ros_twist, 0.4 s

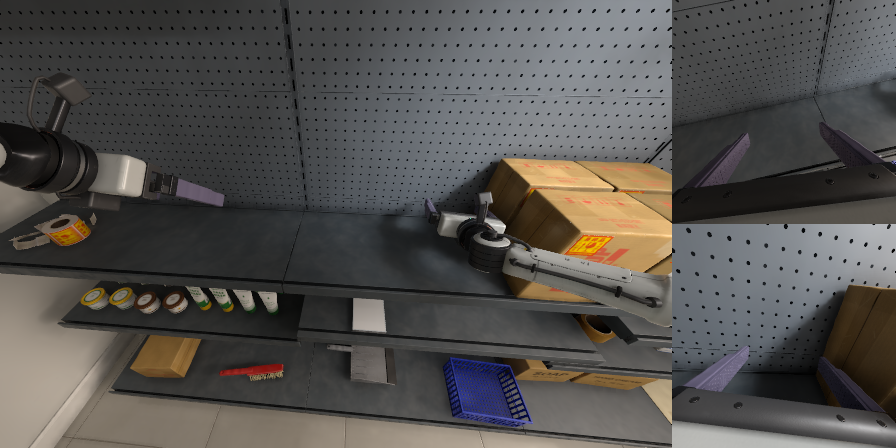R 699 -287 982, 95 -13 -29, -14 -99 0, 128. L 492 329 1125, 71 -6 -71, -8 -100 0, 128. Base. Head 5 41. Camera 154 6 1370, 75 6 -66, 8 -100 0

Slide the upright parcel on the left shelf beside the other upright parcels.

right_twist: {linear: {x: -0.141, y: 0.087, z: 0.135}, angular: {x: 0.06, y: 0.41, z: 0.00}}
right_gripper: {position: 0.128}
left_twist: {linear: {x: 0.000, y: 0.000, z: 0.000}, angular: {x: 0.00, y: 0.00, z: 0.00}}
left_gripper: {position: 0.128}
cmd_vel: {linear: {x: 0.000, y: 0.000}, angular: {z: 0.000}}
head: {pan: 0.00, tilt: 0.00}
